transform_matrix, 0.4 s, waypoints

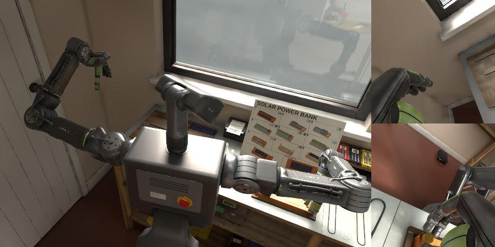R 222 -532 50, -3 1 -100, -92 39 3, 13, tips 15 32 125, 24 61 125, 7 60 125, -10 40 66, -21 39 60. L 401 445 395, 0 0 -100, -100 0 0, 96, tips 15 12 123, 21 -106 124, 4 -106 125, -13 -107 122, -28 -104 102. Base. Camera -556 -154 1006, 77 17 -62, 24 -97 3
right matrix: -0.388 -0.921 -0.031 0.222 -0.922 0.387 0.007 -0.532 0.005 0.032 -0.999 0.050; gripper: 0.013; thumb: 0.015 0.032 0.125; index: 0.024 0.061 0.125; middle: 0.007 0.060 0.125; ring: -0.010 0.040 0.066; little: -0.021 0.039 0.060
left matrix: 0.000 -1.000 -0.001 0.401 -1.000 0.000 0.000 0.445 0.000 0.001 -1.000 0.395; gripper: 0.096; thumb: 0.015 0.012 0.123; index: 0.021 -0.106 0.124; middle: 0.004 -0.106 0.125; ring: -0.013 -0.107 0.122; little: -0.028 -0.104 0.102
base: 0.000 0.000 0.000

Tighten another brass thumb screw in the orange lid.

right matrix: -0.576 -0.817 -0.030 0.222 -0.817 0.576 0.014 -0.532 0.006 0.032 -0.999 0.050; gripper: 0.007; thumb: 0.015 0.036 0.124; index: 0.023 0.058 0.125; middle: 0.006 0.057 0.125; little: -0.021 0.039 0.059
